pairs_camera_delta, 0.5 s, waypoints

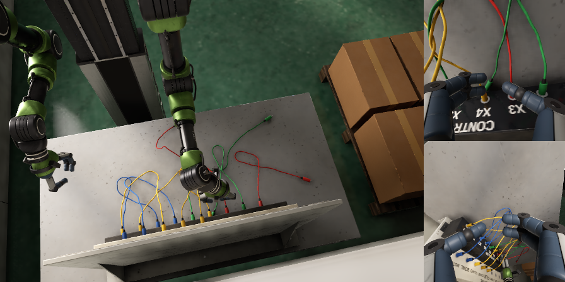R -488 118 1127, 25 41 88, 15 -91 38, 24, tips 0 -21 129, 12 20 131, -12 20 130. L 17 220 1246, -1 45 89, 100 5 -2, 23, tips 0 21 129, 12 -20 131, -12 -20 131. Base. Camera 2153, 0 -38 -93

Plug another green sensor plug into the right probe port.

R: position x=+0 y=+0 z=+0 rotation rx=-0.1 ry=+0.0 rz=+0.0 grip=+1 thumb thumb_x=+0 thumb_y=-1 thumb_z=+0 index index_x=+0 index_y=+0 index_z=+0 middle middle_x=+0 middle_y=+0 middle_z=+0 | L: position x=-1 y=+2 z=+18 rotation rx=+0.7 ry=+0.5 rz=+0.6 grip=-1 thumb thumb_x=+0 thumb_y=+0 thumb_z=+0 index index_x=+0 index_y=+0 index_z=+0 middle middle_x=+0 middle_y=+0 middle_z=+0 | base forward=+0 left=+0 turn_left=+0.0
